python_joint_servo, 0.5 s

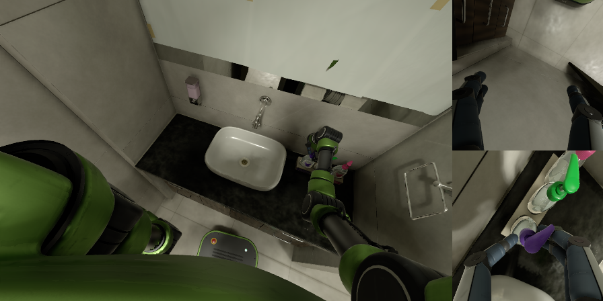R joints 10 28 65 12 -65 132, 672 -345 144, -7 -29 -96, -84 -50 21, 31, tips 0 -24 145, 12 24 147, -12 24 147. L joints 73 -3 103 -35 -106 -66, 133 593 122, 7 19 -98, -98 -19 -10, 126, tips 0 75 145, 12 -74 147, -12 -74 146. Torso joints 814. Base. Camera 100 17 955, 51 13 -85, 24 -97 0
right.servo_j([0.173, 0.489, 1.135, 0.204, -1.137, 2.296])
right.gripper.move(0.031)
right.move_thumb(0.000, -0.024, 0.145)
right.move_index(0.012, 0.024, 0.147)
right.move_middle(-0.012, 0.024, 0.147)
left.servo_j([1.274, -0.061, 1.796, -0.617, -1.854, -1.147])
left.gripper.move(0.126)
left.move_thumb(0.000, 0.075, 0.145)
left.move_index(0.012, -0.074, 0.147)
left.move_middle(-0.012, -0.074, 0.146)
torso.move(0.814)
base.move(0.000, 0.000, 0.000)

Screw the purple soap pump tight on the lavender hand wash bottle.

right.servo_j([0.271, 0.517, 1.089, 0.528, -1.585, 1.187])
right.gripper.move(0.037)
right.move_thumb(0.000, -0.028, 0.145)
right.move_index(0.012, 0.027, 0.147)
right.move_middle(-0.012, 0.027, 0.147)
left.servo_j([1.272, -0.060, 1.796, -0.617, -1.855, -1.146])
left.move_middle(-0.012, -0.075, 0.146)
